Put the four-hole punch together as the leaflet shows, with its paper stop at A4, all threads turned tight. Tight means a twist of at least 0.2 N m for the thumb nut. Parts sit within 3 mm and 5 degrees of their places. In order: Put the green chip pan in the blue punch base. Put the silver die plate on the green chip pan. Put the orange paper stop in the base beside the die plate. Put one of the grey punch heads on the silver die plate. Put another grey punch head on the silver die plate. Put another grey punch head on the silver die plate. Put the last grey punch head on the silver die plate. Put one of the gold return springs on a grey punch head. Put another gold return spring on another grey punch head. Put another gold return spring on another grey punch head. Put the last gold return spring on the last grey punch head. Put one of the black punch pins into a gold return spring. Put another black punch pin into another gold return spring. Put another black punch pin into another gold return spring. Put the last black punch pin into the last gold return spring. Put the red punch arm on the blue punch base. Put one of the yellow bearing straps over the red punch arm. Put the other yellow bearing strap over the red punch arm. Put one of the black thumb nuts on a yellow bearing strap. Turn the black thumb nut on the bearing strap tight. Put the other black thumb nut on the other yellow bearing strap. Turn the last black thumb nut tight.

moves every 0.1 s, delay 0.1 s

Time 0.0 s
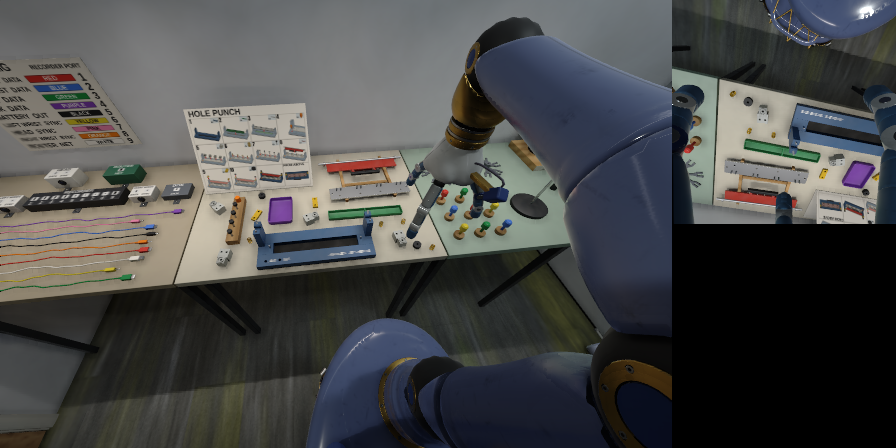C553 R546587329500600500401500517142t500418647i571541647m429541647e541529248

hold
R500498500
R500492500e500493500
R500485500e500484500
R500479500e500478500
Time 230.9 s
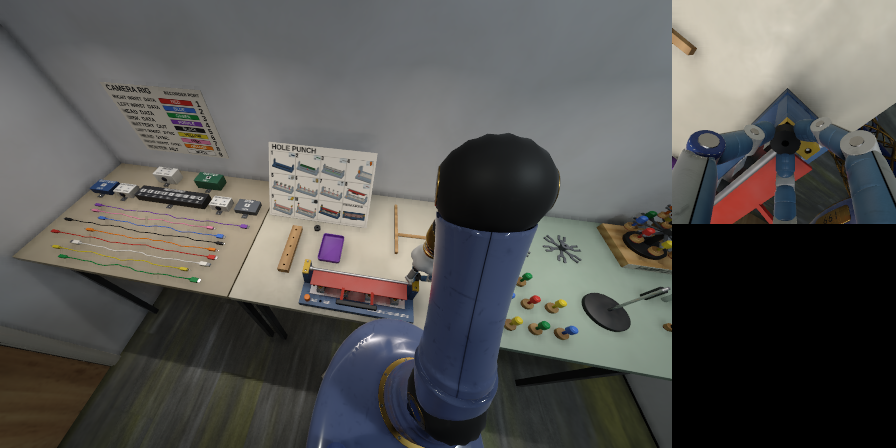C553 R561667331498600502508503400020t500482646i516510646m484510646e535538291

Rt500510496i484492492m512490493
R499499500500498500500t500505498i492496497m506495497
R498498500500496500500t500500499i501500500m500501500
R498499500500495501500t500499500m499501500
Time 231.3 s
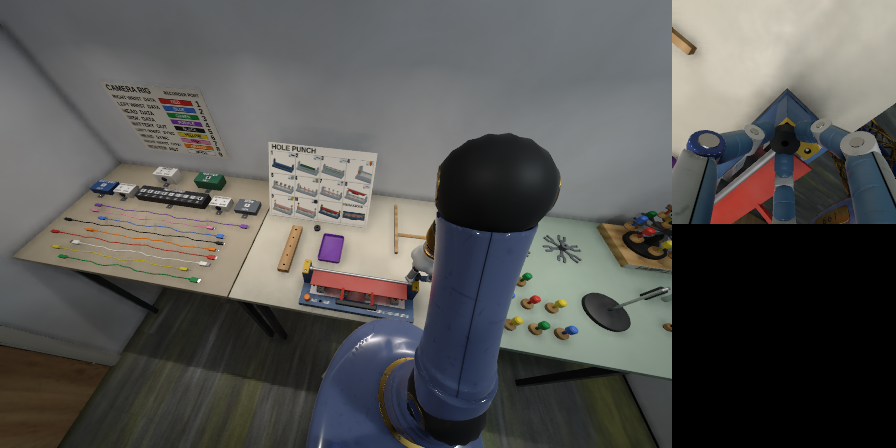C553 R561667331498600502509503400021t500482646i516510647m484509646e535538290

R498499500500494501500t500499500i501500500m499501500
R499499500500487500500t500498500i501500499m498501500
R500500500500478500500t500497500i501500499m497501500
R501500500500463500500m498501500
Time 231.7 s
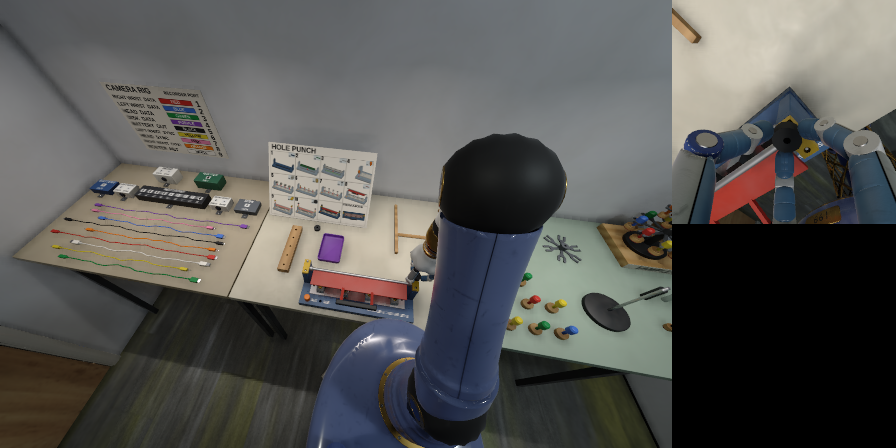C553 R560667331497600502530503405027t500479646i520512647m482511646e536538290

R501500500500450500500
R500500500500444500500
R500500501500443500500
R500499501500443500500t500499500m499500500
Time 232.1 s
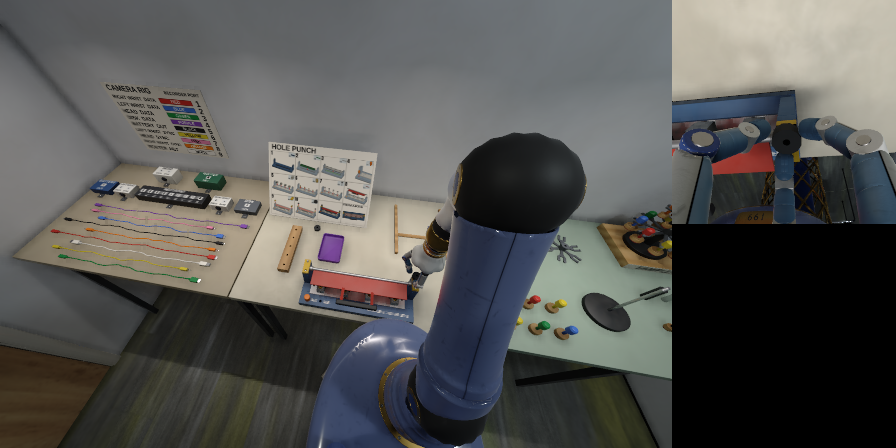C553 R560667331497600499589502454029t500478646i520512646m481511646e541537290

R500499500500443500500
R500500500500442501500
R501500500500442501500
R501500500500443500500
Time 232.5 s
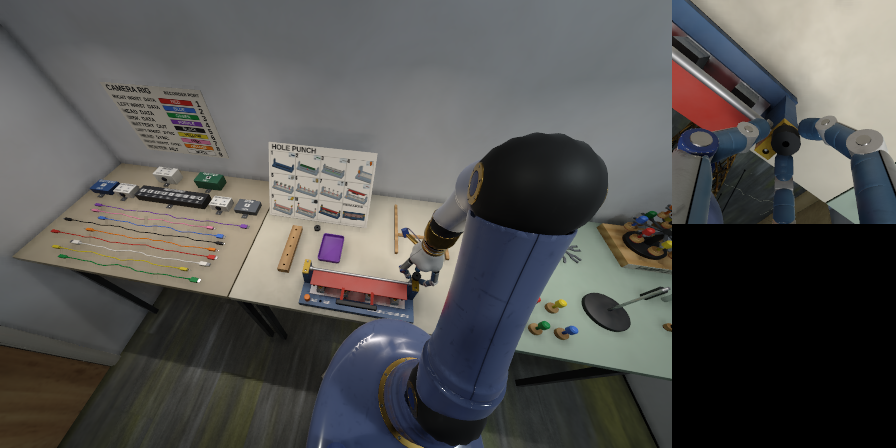C553 R560667331498600497596503527030t500477646i520512646m480511647e545537289

R500500500500443500500
R499500500500443500500
R500500500500443500500
R500500499499443500500
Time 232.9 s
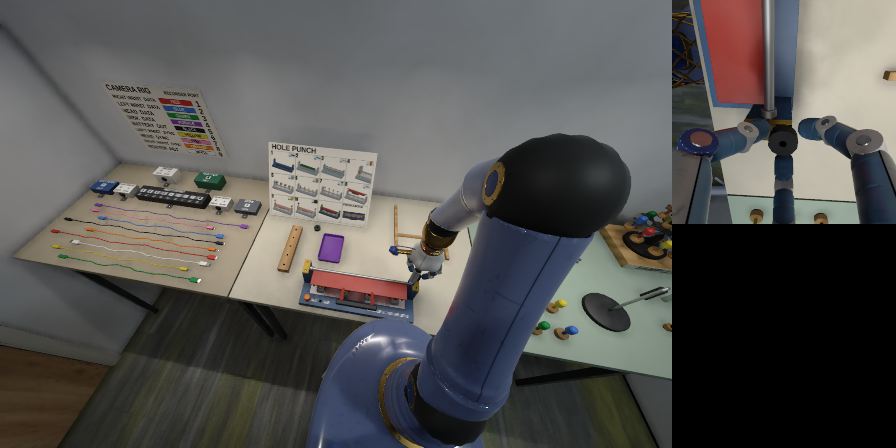C553 R560667331501600497533502594030t500477646i520512646m480511647e548537288

R500500499499443500500
R500500500500442500500
R500499500500442500500t500499500
R500499500499443500500
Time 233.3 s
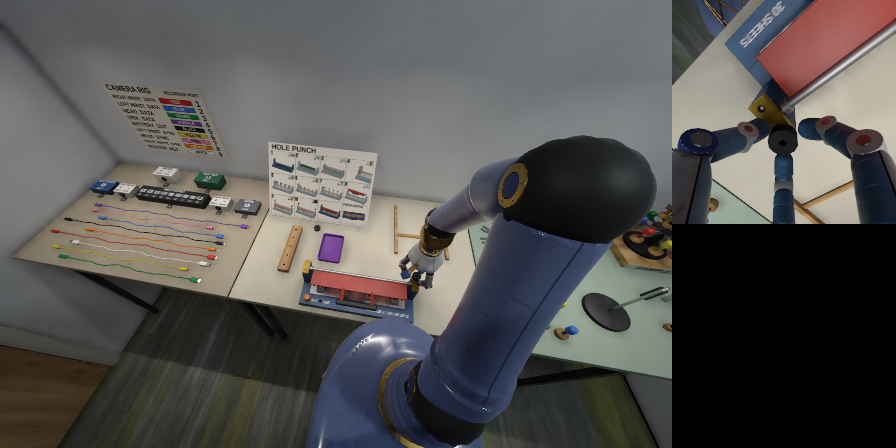C553 R560667331503600499460503592030t500477646i520512646m480511647e551536286

R500500500499443500500
R501500499500443501500
R501500499500443501500
R500500500500442500500
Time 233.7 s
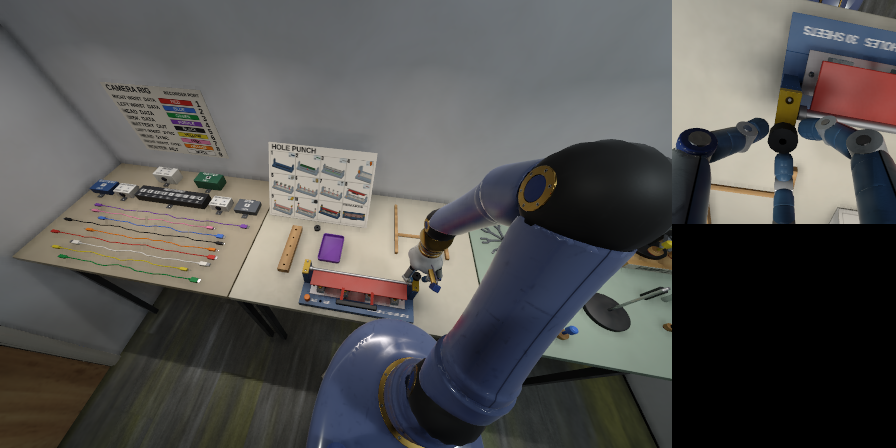C553 R560667331503600502402502520031t500476646i520512646m480511647e556536284

R500500500500443500500
R500500500499443500500
R501500499499443500500
R501500500500443500500
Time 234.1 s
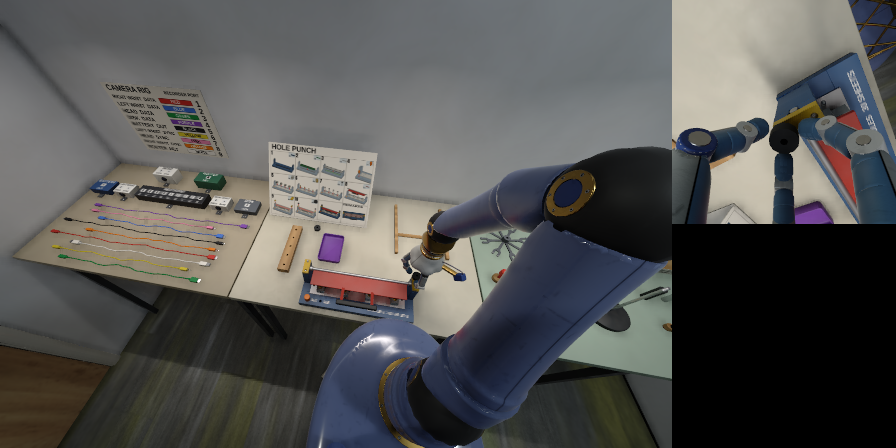C553 R560667331501600503421503439031t500476646i520512646m480511647e561537283

R500500500500447501500
R500500500500466501500
R500500500500487500500
hold
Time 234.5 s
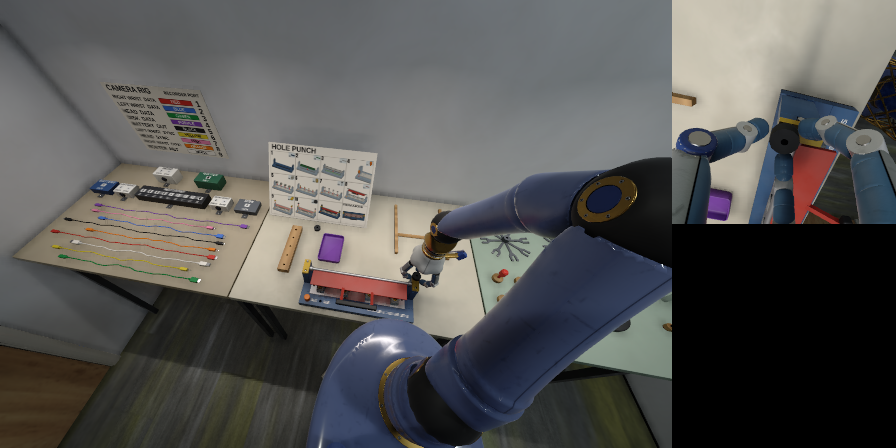C553 R560667331499600503461503408031t500476646i520512646m480511647e566538282

hold
R501500500500502500500t500502500i498499500m502499500
R501499500t500505500i496498500m504498500
R500499500500502500500i496498500m504498500
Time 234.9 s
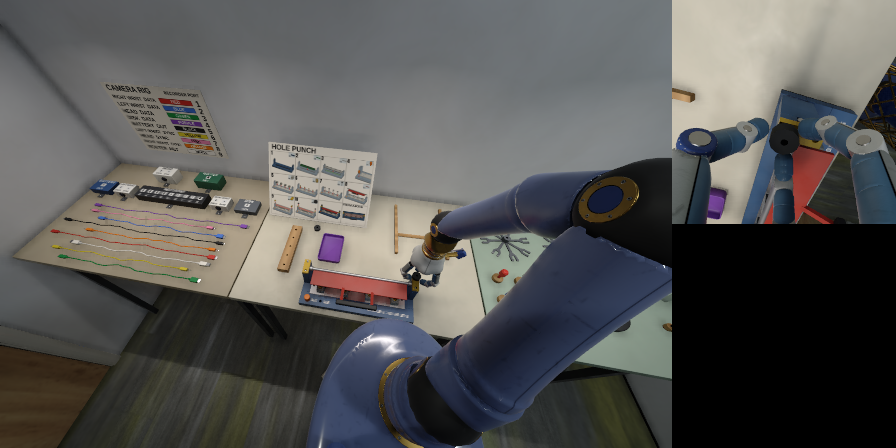C553 R560667331499600503460503408027t500478646i518511646m481511647e566538281

R500499500500503500500t500505500i496498500m504498500
R500500500500507500500t500505500i500499500m500500499
R500500500500512500500t500502499i496498498m504497498
R500500500500524500500t500506497i490495495m510493495
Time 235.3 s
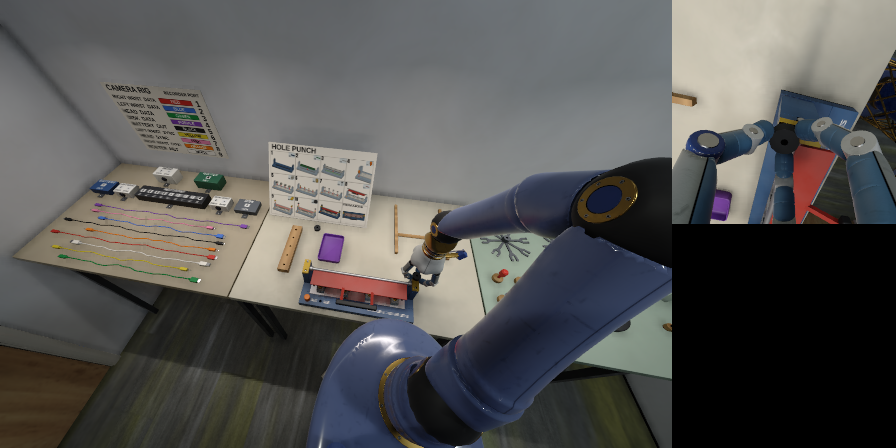C553 R560666331499600503453503412023t500482647i518510647m482511647e565537282

R500500500500537500500t500510494i484492491m515490492
R500499500500547500500t500511495i484492492m515491492
R500499500500552500500
R500499500500555500500
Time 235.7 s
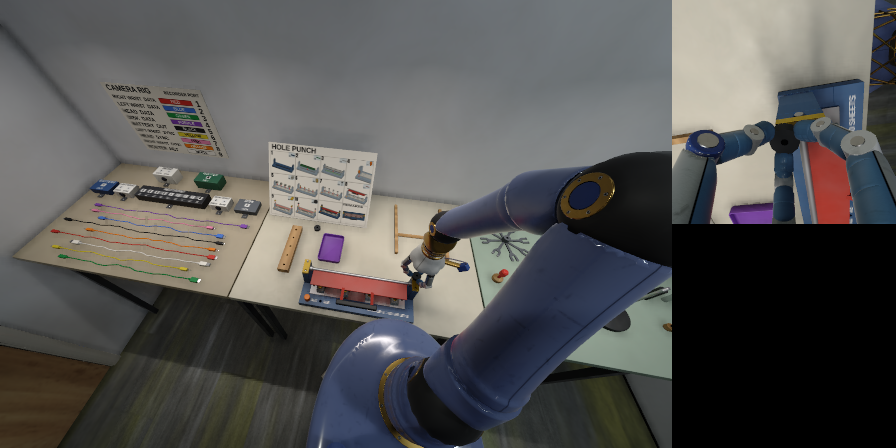C553 R560667331501600503413502451021t500482646i516509646m484509646e560537283

R500499500500556500500
R500499500500555500500
R500499500500555500500
R499499500500555500500
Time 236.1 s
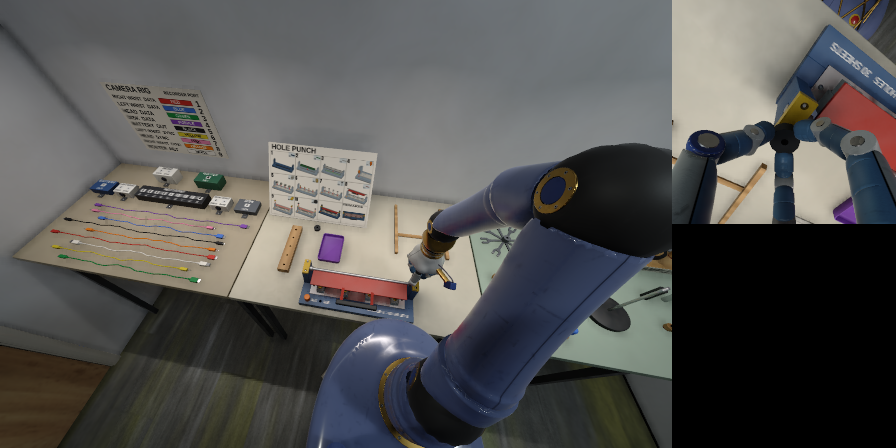C553 R560667331502600501405502531021t500482646i517509646m484509646e555536285

R499499500500555501500
R500499500500555501500
R500499500499555500500
R499499501499556500500
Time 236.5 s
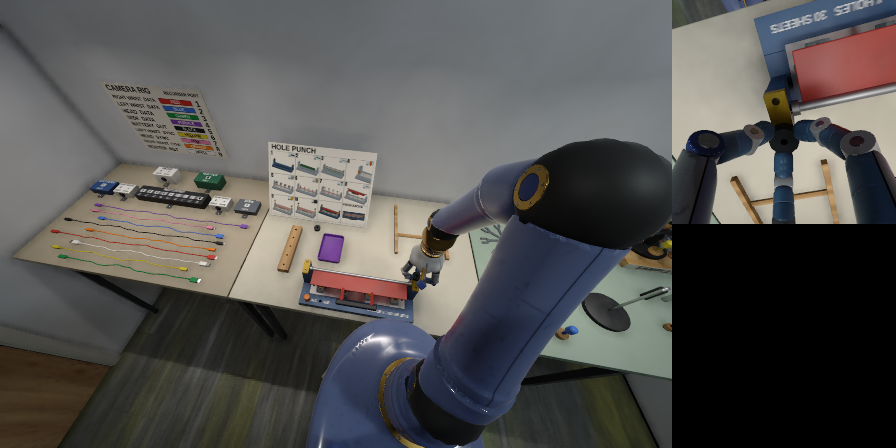C553 R560667331501600499458501591021t500482646i516509646m484509646e551537287

R499499501500555500500
R499499500500555500500i485494493
R499499500500555500500
R499499500500555500500
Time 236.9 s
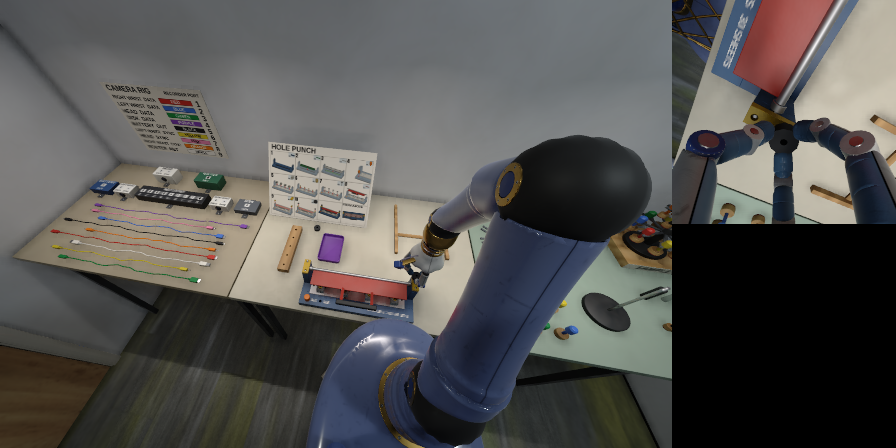C553 R560667331500600497538503593021t500482646i516509646m483509646e548537288

R499499500500555500500
R499499501500555500500
R499499501500556501500
R499499500500555501500
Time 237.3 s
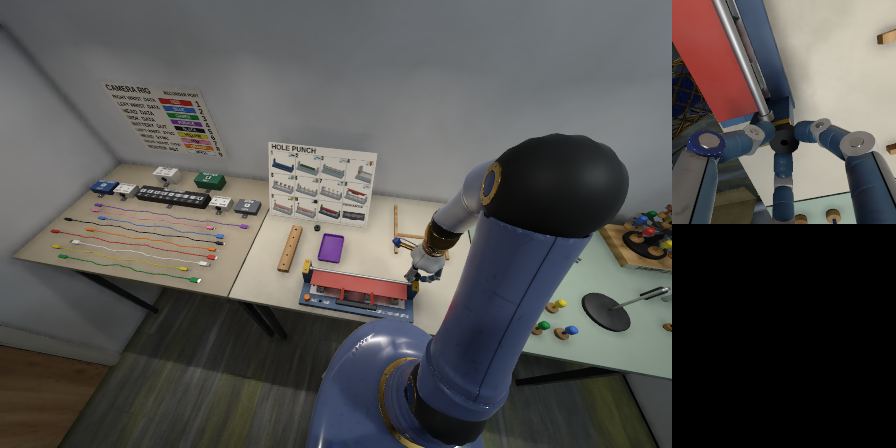C553 R560667331497600499597503526021t500483646i515510646m483509646e545537289

R500499500500555500500
R499499500499555500500
R499499501499555500500
R499499500500556500500
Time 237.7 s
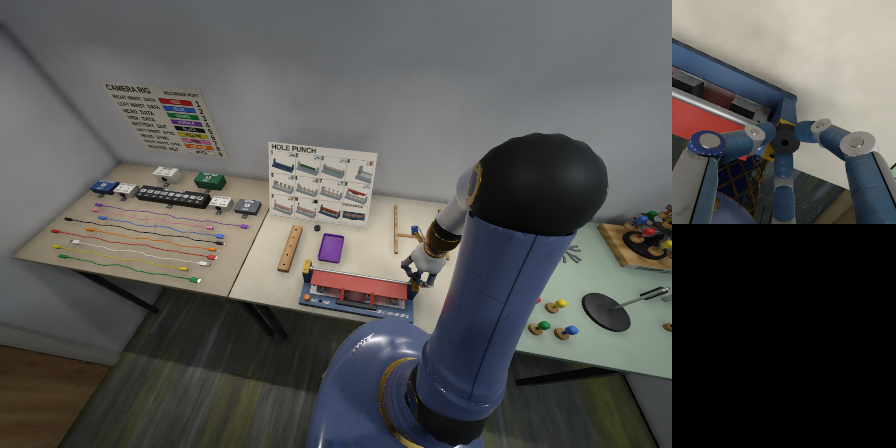C553 R560667331496600500590503456021t500483646i516510647m483510646e541537290

R499499500500556500500i485492491m516492492
R499499500500555500500
R499499500499551500500
R499499500500533500500t500509495i484493492m514491493
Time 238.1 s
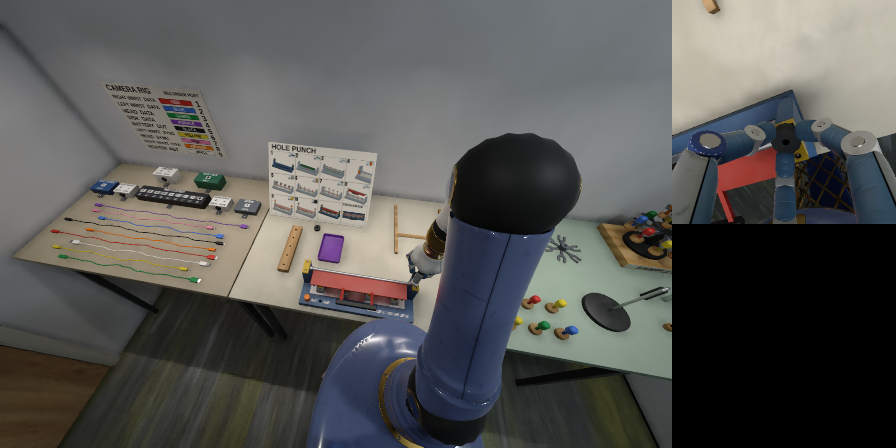C553 R560667331497600503529503404020t500483646i517510646m485511646e536538290

R500499500500512500500
R500499500
Ri482493491m512491493
hold
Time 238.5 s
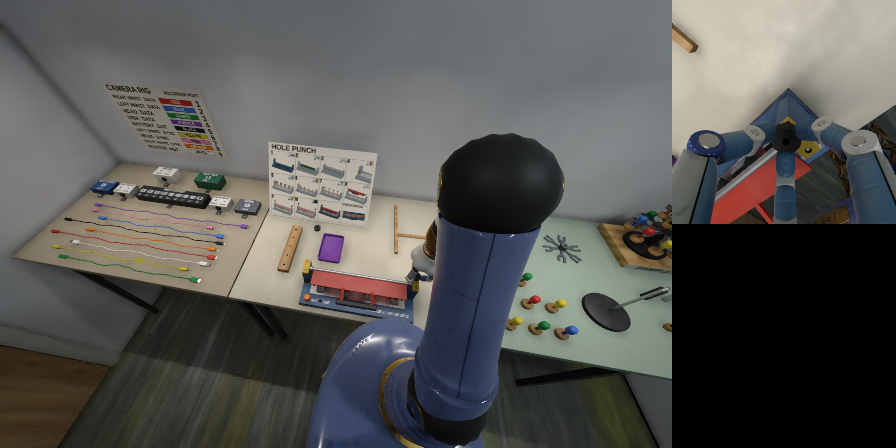C553 R560667331498600503510503401020t500483646i517509646m485510646e535538290

hold
hold
R499499500500499500500t500505498i491497496m507495497
R500499500500498500500t500501500i500500501m501500500
R500499500500497500500t500499500i501500500m499501500
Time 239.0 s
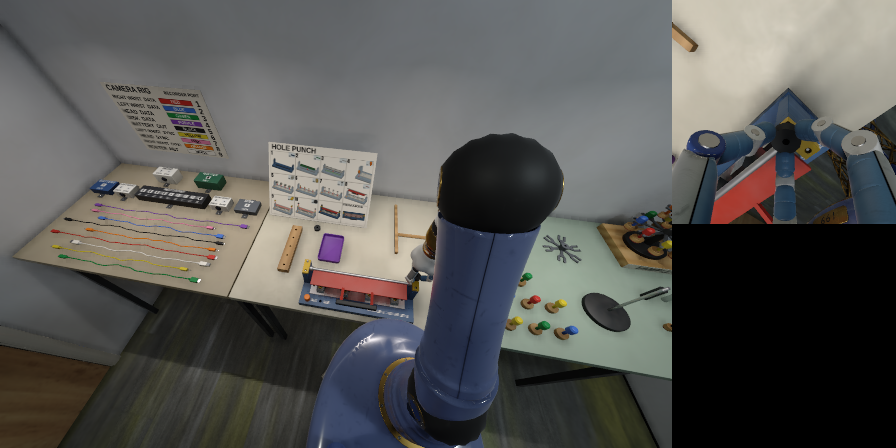C553 R560667331498600503511503401021t500483646i518510646m485510647e535538290

R500499500500495500500t500498500i501501500m499501500
R500500500500488501500t500498499i501501499m498501499
R500500500500478501500t500498499i502501499
R500500500500464500500t500498500
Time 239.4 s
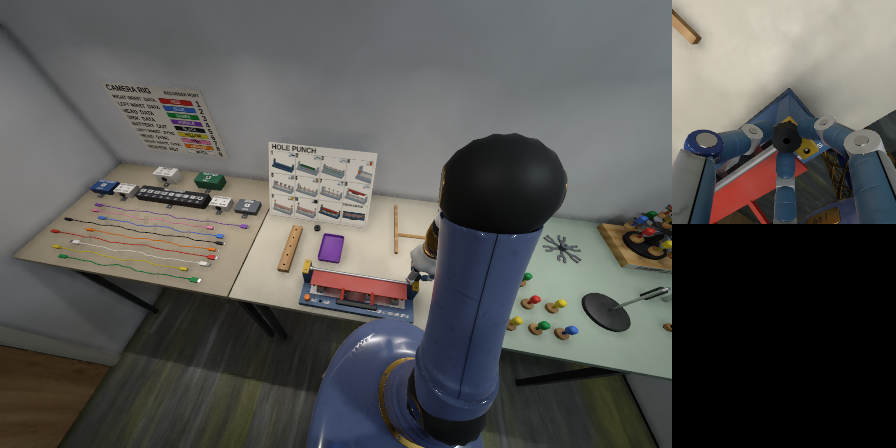C553 R560667331497600502530503405027t500480645i520512647m482512646e537538290

R500500500500452500500
R501500500500446500500t500498500i499500500m498500500
R501499500500445500500t500498500i499500500
R500499500500444500500t500498501
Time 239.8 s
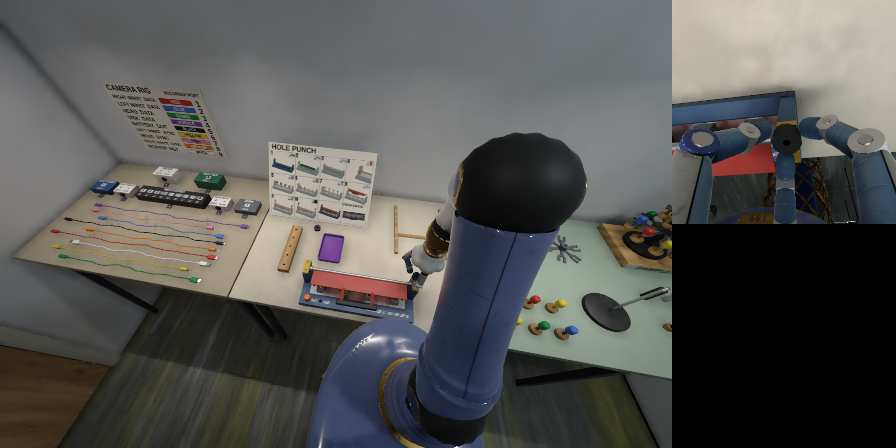C553 R560667331497600499587503452029t500478646i520512646m481512646e541537290

R500500500500445500500
R500500500500445500500
R500500500500445501500
R500500500500445501500
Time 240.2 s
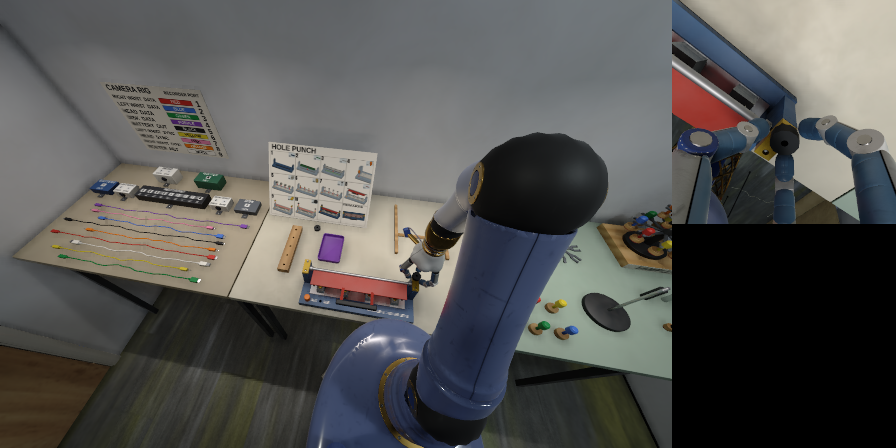C553 R560667331498600497595503531030t500477647i520512646m480512646e545537289

R501500500500445500500
R500499500500445500500
R500500500499445500500
R500500500499445500500
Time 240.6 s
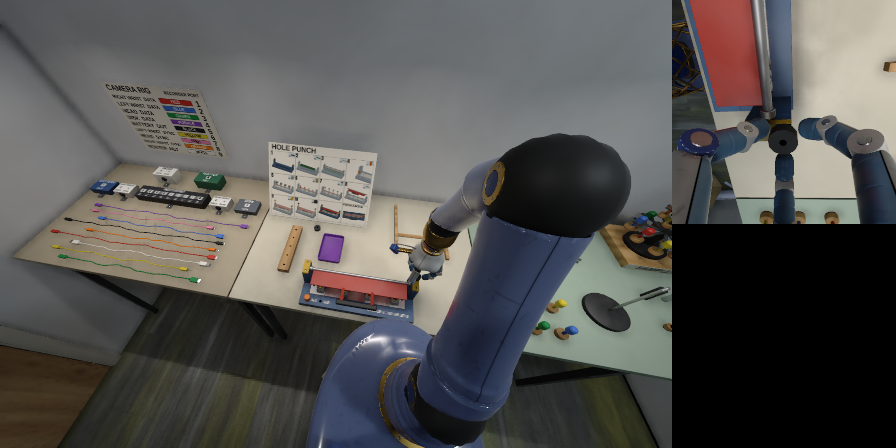C553 R560667331501600496542503591030t500477647i520512646m480512646e548537289

R500500500500445500500
R500500499500445500500
R500500499500445500500
R500500500500445500500
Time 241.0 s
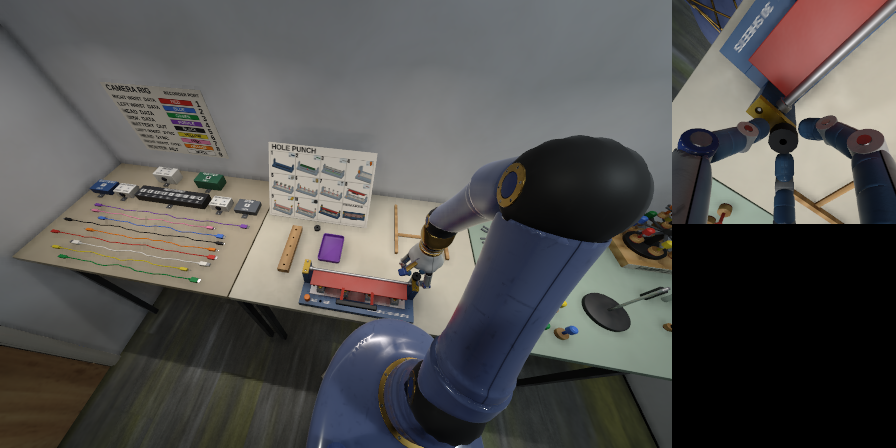C553 R560667331503600498462503592030t500477647i520512646m480512646e551537287

R500499500499445500500
R500499500499445500500
R500500500500445500500
R500500499500445500500
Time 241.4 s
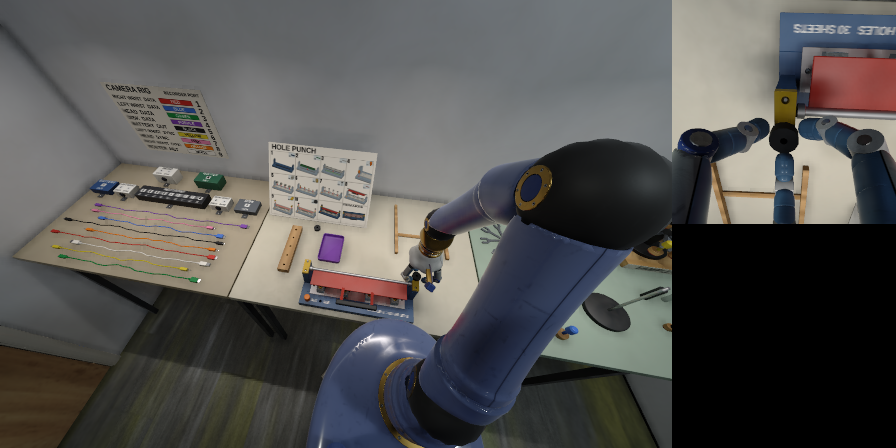C553 R560667331504600501406503535030t500477647i520512646m480512646e555536285

R500500499500445500500
R501500500499445500500
R501500500499445500500
R500500500500445501500
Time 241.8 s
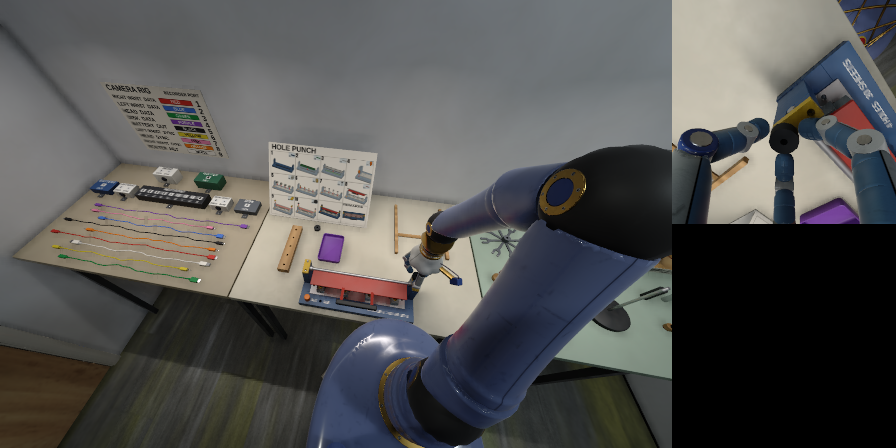C553 R560667331503600503406503465030t500477647i520512646m480512646e560537283

R500500499500448501500
R501500500500467500500
R500500500
hold
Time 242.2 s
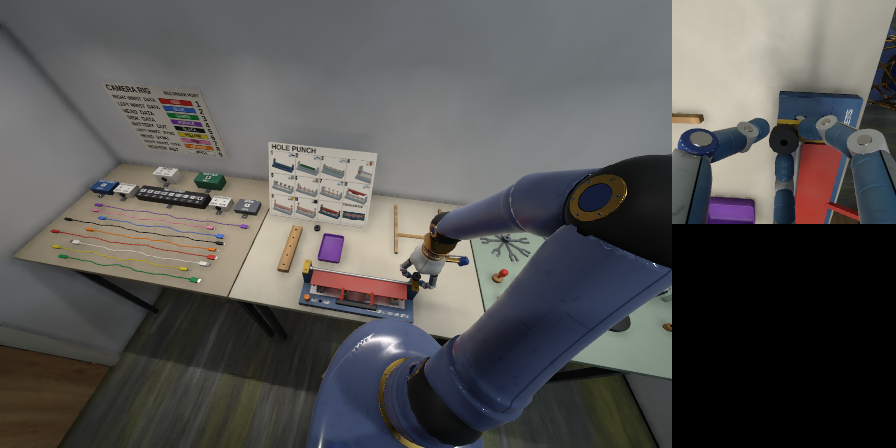C553 R560667331500600504443503418030t500477647i520512646m480512646e564537282

hold
R501499500500501500500t500503500i499499501m501499501
R501499500500502500500t500505500i497498501m503498501
R500499500500502500500t500505500i496498500m504497500
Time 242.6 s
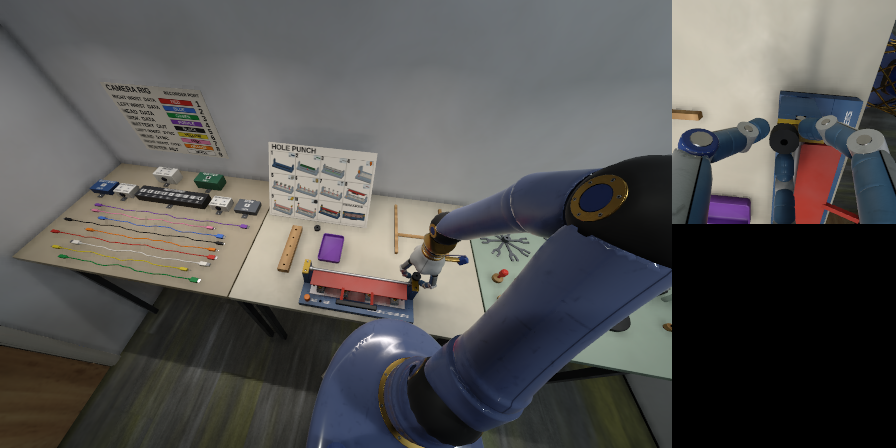C553 R560667331500600504442503419029t500478647i520511647m480512647e564537282

R500499500500503500500t500505500i495497500m505497500
R500499500500507500500t500501500i495497500m501499500
R500500500500512500500t500504498i495497498m505497497
R500500500500524500500t500511495i487493493m514491493
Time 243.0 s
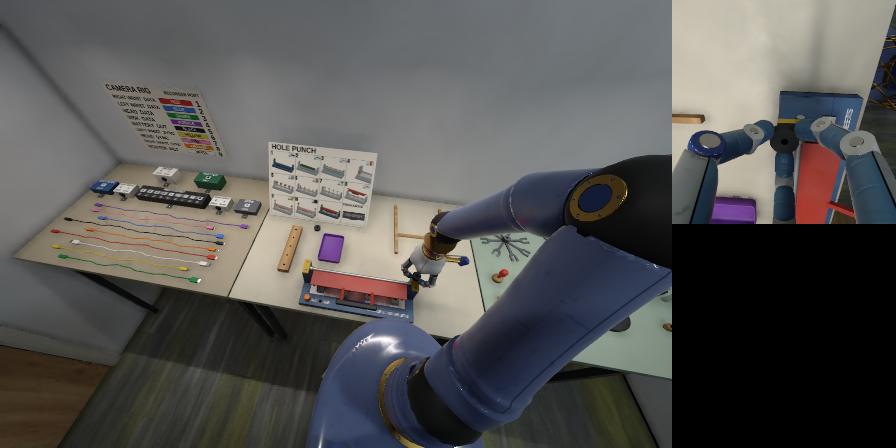C553 R560666331500600504436503423023t500481647i517509648m482511648e563537282

R500500500500536500500t500514493i484492490m517489490
R500499500500545500500i484492490
R500499500500550500500t500515493i481490489m518489489
R500499500500551500500t500516492i480489488m520488488
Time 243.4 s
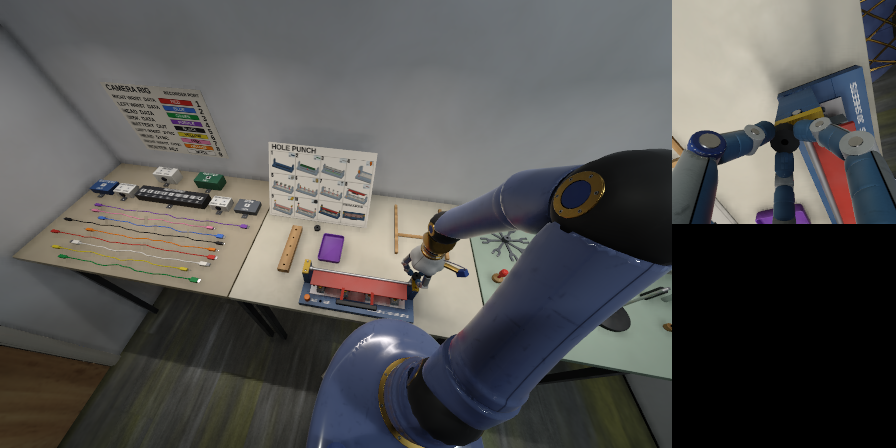C553 R560667331502600503405503469020t500483646i516509646m484510646e558536283

R500499500500552500500t500517491i478489487m521487487
R499498500500551500500
R499498500500551500500
R499499501500551500500
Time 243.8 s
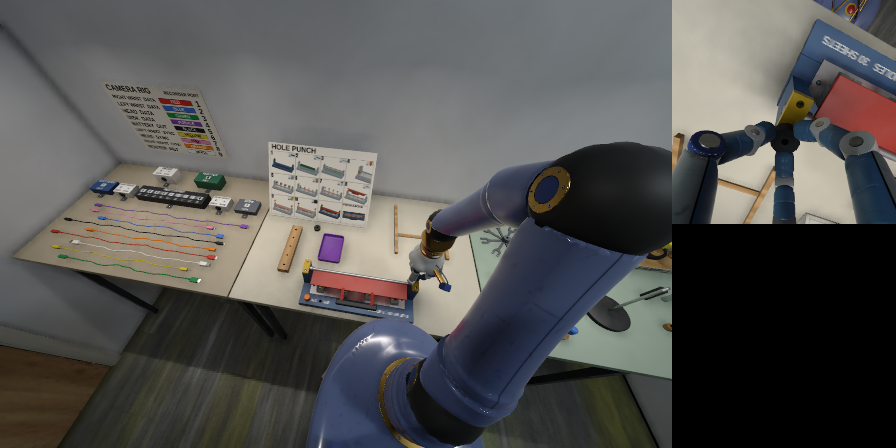C553 R560667331503600500414503551020t500483646i516509646m484509646e554536285

R500498501500552500500
R500498501500552500500
R499498501500552500500
R500498501500551500500
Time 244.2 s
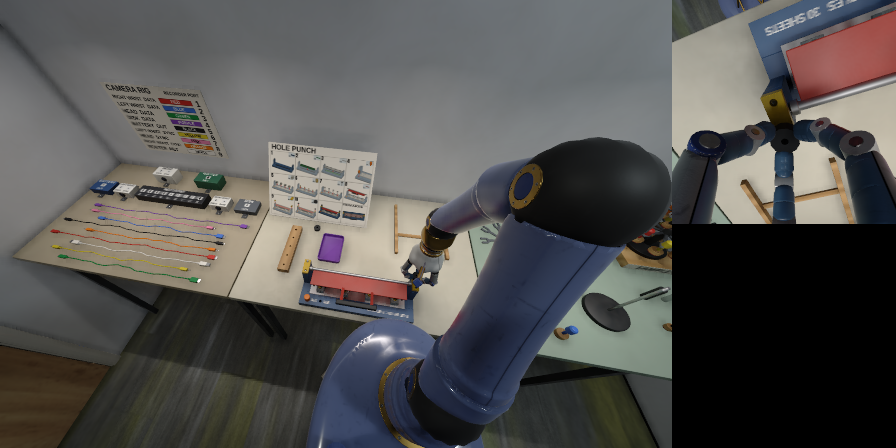C553 R560667331502600498466503594020t500483646i516509646m484509646e551537287

R500498501500551500500
R499498501500551500500
R500498501500550500500
R500498501500539500500
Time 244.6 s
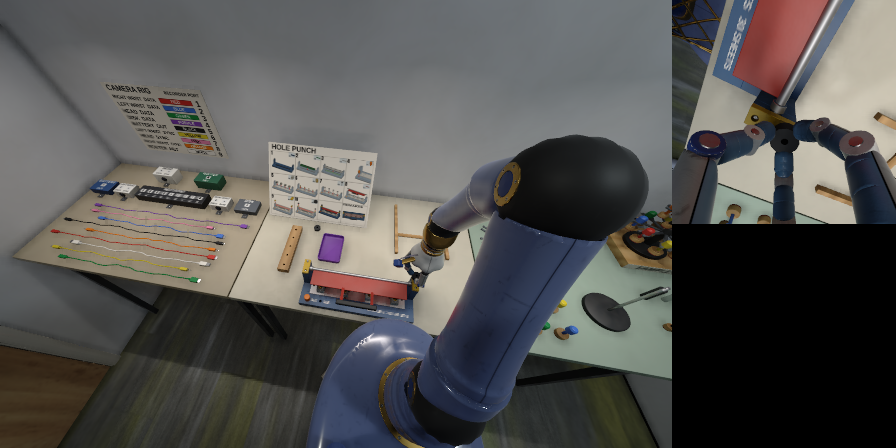C553 R560667331499600496548504588020t500483646i516508646m484509646e548537288

R500498501500527500500
R500498501500522500500
R500498501501520500500
R500498501501520500500
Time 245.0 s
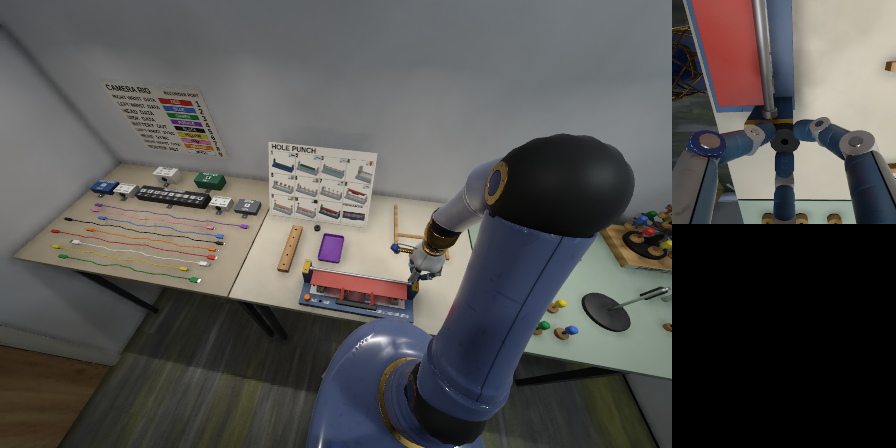C553 R560667331498600496574504568020t500483646i516508646m485510646e547537289

R500498501500520500500
R500498501500521500500
R500498501500521500500m519486488
R500498502500521500500
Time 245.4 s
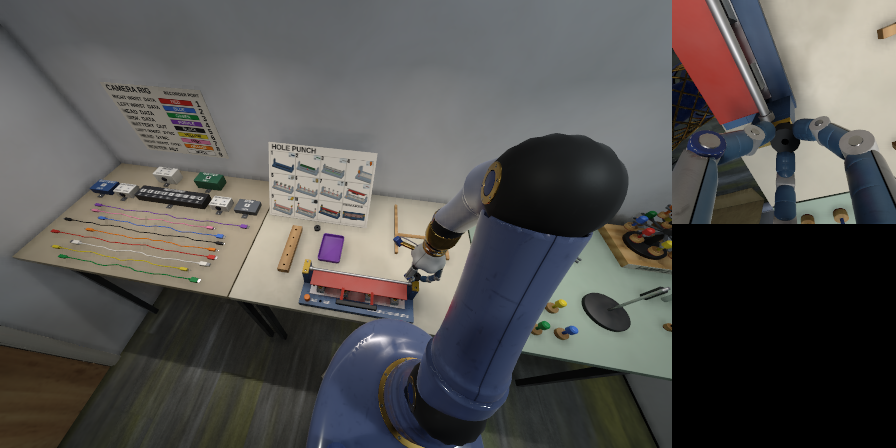C553 R560667331497600497592504539020t500483646i517507646m486512646e546537289

R500498502500520500500i476493487m517484488
R500498501500520500500m517482488
R500498500500520500500i477496487m517481487
R500498500500521500500i476497487m516479487
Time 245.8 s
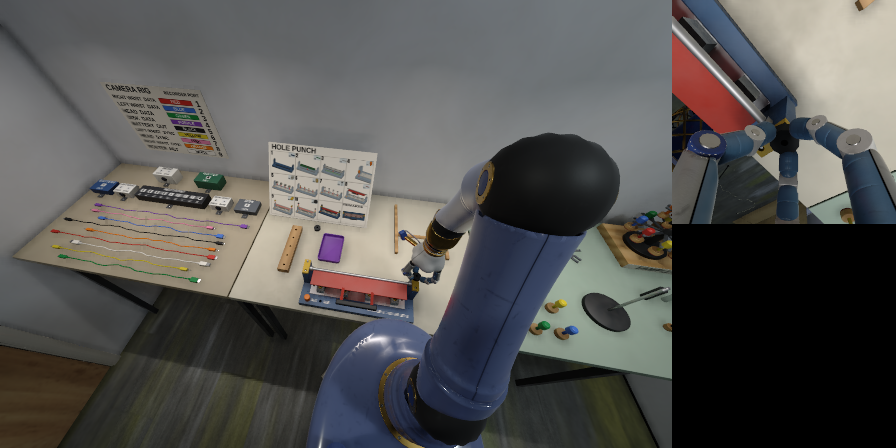C553 R560667331496600498599504514019t500483646i517504646m487513646e545537289

R500498500500521500500
R500498500500521500500i475499487m515478487
R500498500500520500500
R500498500501515500500i475500487m514476487
